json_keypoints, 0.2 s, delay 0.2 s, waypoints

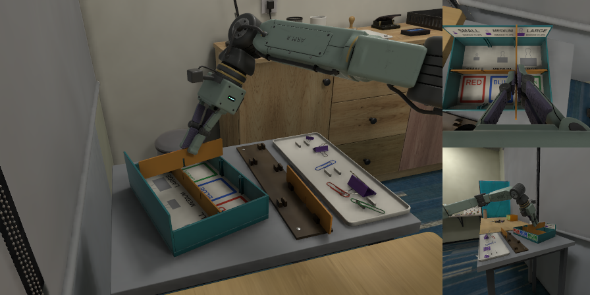R 873 -203 103, 57 13 -81, 21 -98 0, 2. Base. Camera 991 464 441, -23 -86 -46, -96 28 -5
{"arm": {"points": [804.2, -218.7, 200.4, 870.7, -192.6, 103.3, 875.4, -214.3, 103.2]}, "base": [0.0, 0.0, 0.000]}

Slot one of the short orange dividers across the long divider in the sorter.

{"arm": {"points": [808.0, -215.6, 182.3, 874.4, -191.2, 84.8, 878.4, -210.8, 84.7]}, "base": [-0.1, 0.1, 0.000]}
